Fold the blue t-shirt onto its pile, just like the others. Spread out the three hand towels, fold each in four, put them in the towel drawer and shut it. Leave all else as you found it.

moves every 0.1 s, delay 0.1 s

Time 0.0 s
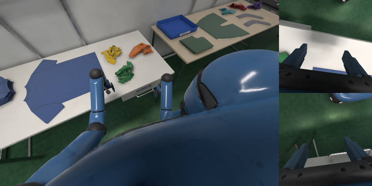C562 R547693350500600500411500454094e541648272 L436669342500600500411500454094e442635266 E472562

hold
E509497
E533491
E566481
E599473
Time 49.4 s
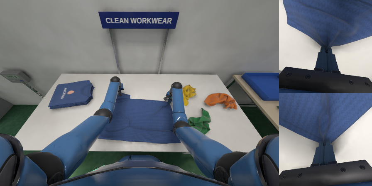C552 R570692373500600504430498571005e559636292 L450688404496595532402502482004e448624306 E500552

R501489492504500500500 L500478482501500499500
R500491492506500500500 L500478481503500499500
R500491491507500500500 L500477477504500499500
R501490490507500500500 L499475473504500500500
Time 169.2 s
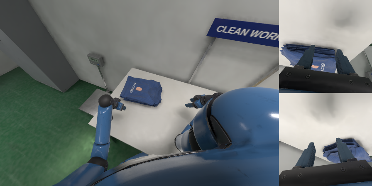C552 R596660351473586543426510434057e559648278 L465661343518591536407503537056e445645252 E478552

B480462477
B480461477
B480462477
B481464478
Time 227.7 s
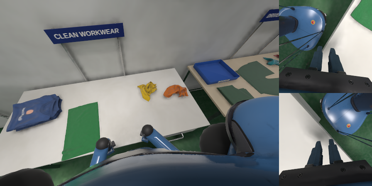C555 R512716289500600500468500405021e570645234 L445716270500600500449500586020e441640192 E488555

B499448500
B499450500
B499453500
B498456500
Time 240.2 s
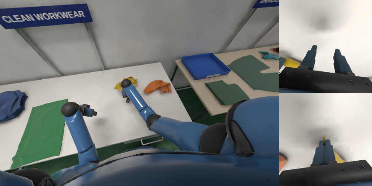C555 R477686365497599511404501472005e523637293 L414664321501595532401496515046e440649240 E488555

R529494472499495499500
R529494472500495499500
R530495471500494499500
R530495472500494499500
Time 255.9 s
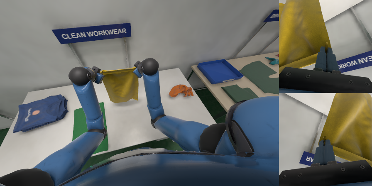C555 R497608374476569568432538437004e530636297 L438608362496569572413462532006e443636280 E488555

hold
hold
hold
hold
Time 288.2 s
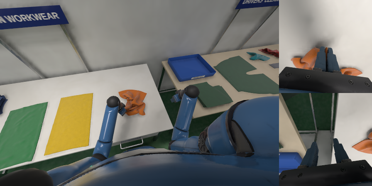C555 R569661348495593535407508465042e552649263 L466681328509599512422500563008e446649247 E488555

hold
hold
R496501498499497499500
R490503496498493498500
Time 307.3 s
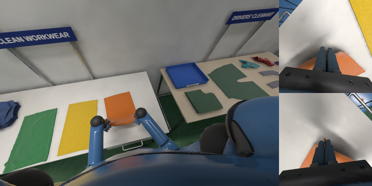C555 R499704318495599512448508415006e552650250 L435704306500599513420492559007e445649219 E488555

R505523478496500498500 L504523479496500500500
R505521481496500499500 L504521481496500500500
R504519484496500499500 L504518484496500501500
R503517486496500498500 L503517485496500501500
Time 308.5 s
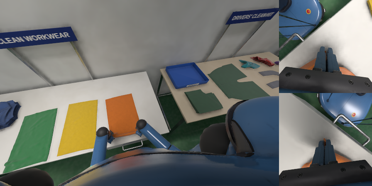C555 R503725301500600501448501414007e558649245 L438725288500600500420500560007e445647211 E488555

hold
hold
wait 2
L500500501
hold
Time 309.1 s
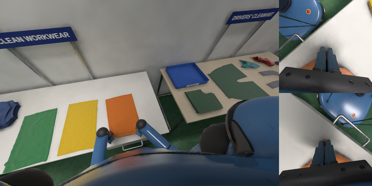C555 R503726301500600500448500414007e557649245 L438726288500600500420500560007e446647211 E488555

hold
hold
R501502499 L500502500
R501504499 L500504499
R501505499 L499504499
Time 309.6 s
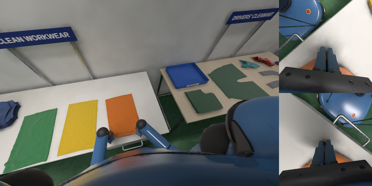C555 R503726301500600500448500414007e557649245 L438726288500600500420500560007e446647211 E488555

R502506499500500500508 L499504499500500500506
R503506498 L499503498
R503503498500500500513 L499501497500500500512
R503501498 L499500496
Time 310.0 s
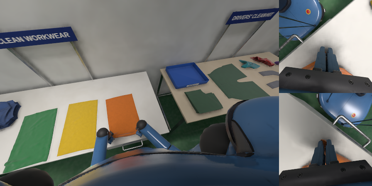C555 R504728300500600500448500414015e558649245 L438728287500600500420500560007e446647211 E488555

R504500497500500500505 L499500496499500500513
R503500497 L499499496
R503500497500500500505 L499499497500500500505
R503500497 L499500497
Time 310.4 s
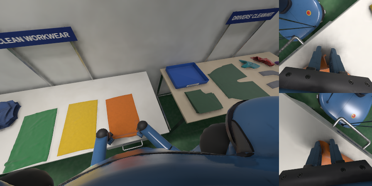C555 R505728299500600500448500414025e559649244 L437728286500600499420500560024e446647210 E488555

R503500498500500500505 L499500497500500500505
R503500498 L498500497
R503501498500500500506 L498500496500500500506
R502501498 L499499496
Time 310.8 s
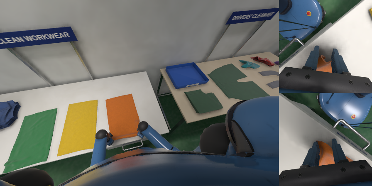C555 R506728298500600500448500414035e560648243 L436728284500600499420500560034e447647208 E488555

R502499498 L499498497
R503490497 L499490497
R503482498 L499482497
R502478498 L499478497
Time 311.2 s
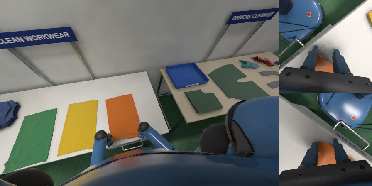C555 R507726297500600500449500414041e561648241 L436726283500600499420500560040e447646206 E488555

R501477498500500500503 L499477498500500500504
R501478498 L499478498
R502480499 L500480498
R501487500 L500488499
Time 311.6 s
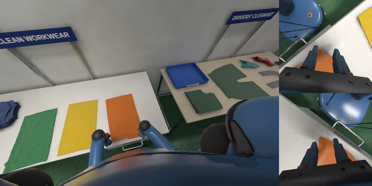C555 R508716296500600501449500414044e563647239 L435716282500600500420500560040e448645204 E488555

L500496499
hold
hold
hold
hold
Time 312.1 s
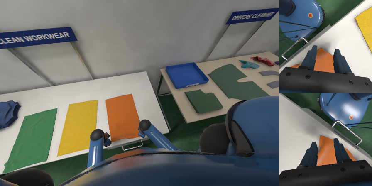C555 R508713296500600500449500414044e564647239 L436713281500600500420500560044e448645203 E488555

hold
hold
R500500501
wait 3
R499503502500500500491 L502502502500500500490
R499505504500500500481 L505504504500500500481
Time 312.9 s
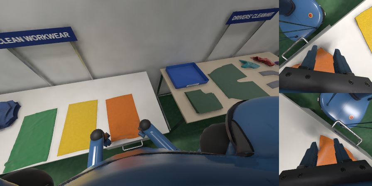C555 R508713296500600500448500414044e564647239 L436713281500600500420500560044e448645203 E488555

R499508506 L509508506
R499510507500500500480 L512511508500500500471
R498513508 L513513509
R498514508500500500493 L512513508500500500486
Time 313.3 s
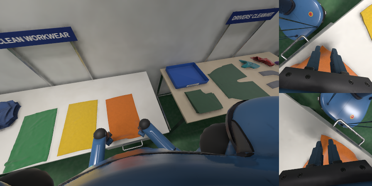C555 R508716299500600500449500414016e561648240 L439716284500600499420500560022e446646205 E488555

R499513507 L510513507
R500513504 L507513504
R500513502 L504513502
R500513500500500500493 L502513501501500499494
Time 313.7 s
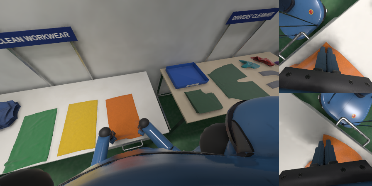C555 R507723302500600500448500414007e559649242 L444722286499600499420500560006e443647209 E488555

R500511500 L501511500
R500508500 L500509499
R500505499
R501502498 L500503497
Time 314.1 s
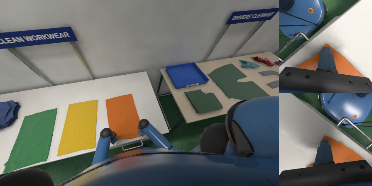C555 R507728302500600500449500414000e558649244 L444727287500600500420500560000e443647210 E488555

R502501496 L501503495
R502502495 L501503492
R503502494 L500503491
R503501493 L500503490
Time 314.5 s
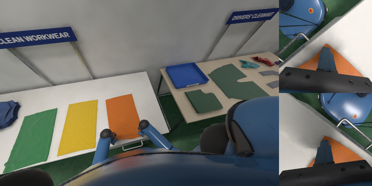C555 R507728301500600500448500414000e559649243 L444727286500600501420500559000e443647208 E488555

R503501493 L500503489
R503502494 L500503490
R502502495 L499503493
R502500496 L499502494
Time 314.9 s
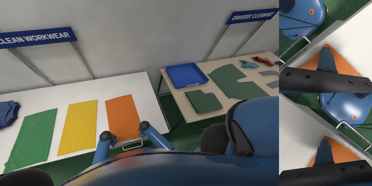C555 R508728299500600500448500414000e560648241 L444727283500600501420500559000e443646205 E488555

R502494497 L499495495
R501485499500500499514 L499487497499500500514
R499477502500500499507 L497478501499500500507
R497473506500500500508 L495472505500500501508
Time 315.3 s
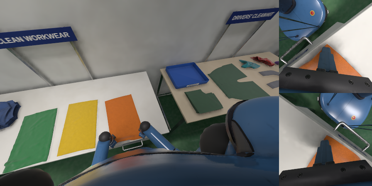C555 R509725298500600500448500414000e562648240 L444724281500600500420500560000e443645203 E488555

R496470511 L492470509
R496470513499500500508 L490471512
R496476512 L490476512499500500503
R497484509 L493483508
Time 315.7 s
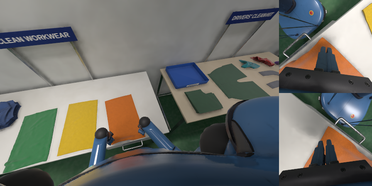C555 R507712302500600500449500414009e560648242 L441712285500600500420499560006e445646205 E488555

R498491505 L496491504500500500500
R500497501
hold
hold
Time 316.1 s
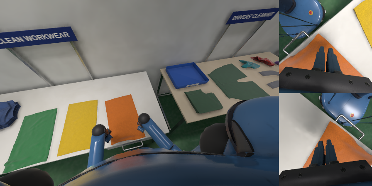C555 R507707304500600500449500414009e558649243 L439707287500600500420500560010e446646207 E488555

hold
hold
R498499505502503501503 L499499505500495500500
R496497510503507502505 L498497510501491500504
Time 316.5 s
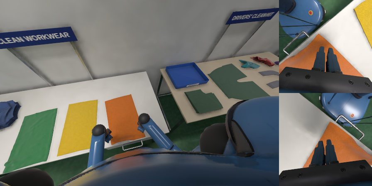C555 R507707304500600500449500414009e558649243 L439707287500600500420500560010e446646207 E488555

R493495517503508503500 L496495517501489500500
R490494524503508503503 L493494524501489500505
R488492532503508502500 L491492531501489500500
R486490538503508502500 L490491537501489499500
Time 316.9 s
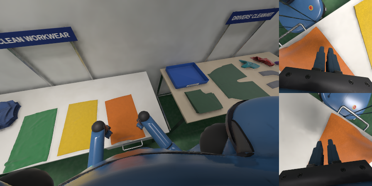C555 R504705312497600505439501421016e555649246 L437705294500600501411499546015e445648214 E488555

R484489543504508503500 L489490542501489499500
R482488546504508503504 L487488545501490500504
R482487546503507502500 L487487545501490500500
R482487546503507502500 L488487546501490500500
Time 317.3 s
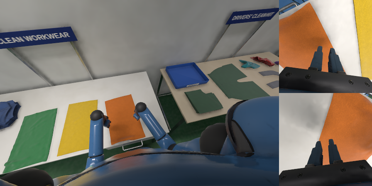C555 R497701330494599510430503429020e546650258 L432701312500600503405499531019e444650232 E488555

R483487547503507502500 L488488547501491500500
R483487547503507502503 L487488546501491500503
R482487547503507502500 L487487546501491500500
R482487547503507502500 L487487547501491500500
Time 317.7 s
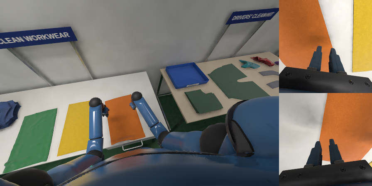C555 R489695351492599515422503437023e536646275 L427695332500600504401499517022e440647252 E488555

R483487547503506502500 L487487546502491500500
R483486547504507503504 L487487546502490501504
R483486546504508503500 L488488545501490501500
R483487545503507503500 L488487545501490500500
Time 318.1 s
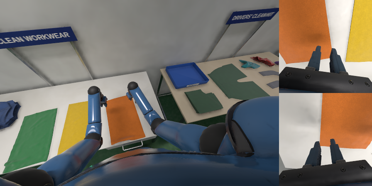C555 R482690372491598520416503446027e527639291 L421690353499600505400499502026e436640272 E488555

R484488543503507503500 L488488542502489500500
R485489539504508503503 L489489538502489500504
R487490533504508502500 L491491532502489500500
R490491526504508502500 L493492526502489500500
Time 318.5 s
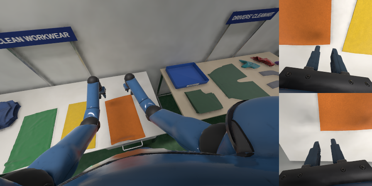C555 R475685391489596526410502456030e520627306 L416685372498600506401499486030e432628290 E488555

R493493518504508503500 L495494518501489500500
R496496511503507503500 L496495511501490500500
R498498505502504502500 L498497505501494500500
R499499501501502501503
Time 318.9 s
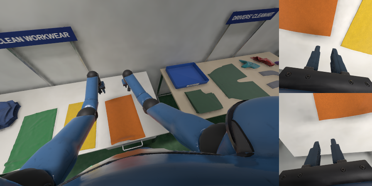C555 R472682400490594531406501467030e517620312 L413683381497600507405500469030e431619298 E488555

hold
hold
hold
hold
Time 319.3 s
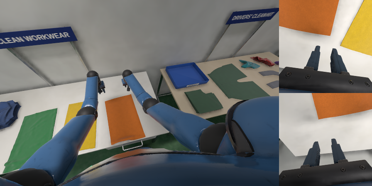C555 R471682401489594532405500469033e516620312 L413682381497600508405500468030e430619299 E488555

R501501500 L501501500
R501506499e500506500 L501506500e500507499
R500512499e500513500 L500512500e500514499
R500518500e500519500 L500518500e500520499
R500522501e500521500 L499522500e500522499
